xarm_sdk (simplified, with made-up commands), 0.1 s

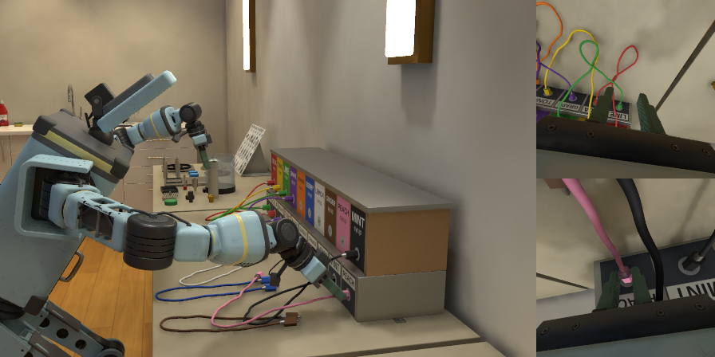R 706 -400 53, 70 0 -72, -1 100 0, 19. L 477 484 229, 26 0 -96, -1 100 -1, 38. Base. Camera 306 -1543 557, 19 96 -19, 98 -20 -1
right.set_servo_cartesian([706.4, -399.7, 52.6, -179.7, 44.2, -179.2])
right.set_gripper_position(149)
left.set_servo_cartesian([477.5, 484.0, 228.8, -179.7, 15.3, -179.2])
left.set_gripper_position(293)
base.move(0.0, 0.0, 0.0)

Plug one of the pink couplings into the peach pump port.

right.set_servo_cartesian([702.3, -399.5, 53.6, -179.6, 44.1, -179.1])
right.set_gripper_position(296)
left.set_servo_cartesian([476.9, 484.1, 229.0, -179.7, 15.3, -179.2])
base.move(-0.3, 0.0, 0.0)
